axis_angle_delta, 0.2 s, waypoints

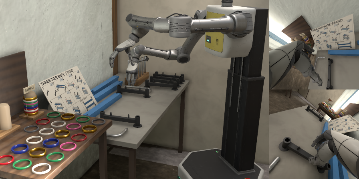R 484 -477 93, 0 0 -100, 61 79 0, 39, tips 14 23 134, 25 78 135, 6 78 135, -11 43 71. L 674 -33 350, 0 0 -100, -100 0 0, 104, tips 9 10 133, 25 -112 135, 6 -113 135, -11 -113 131. Base. Camera 1131 1806 809, -26 -91 -31, -96 28 0

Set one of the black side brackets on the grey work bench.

right position: 0.0 -0.1 -0.2; gripper: 4.0; thumb: 0.0 0.0 0.0; index: 0.0 0.0 0.0; middle: 0.0 0.0 0.0; ring: 0.0 0.0 0.0
left rotation: -0.62 -0.78 0.02 0.1
base: 0.0 0.0 0.0
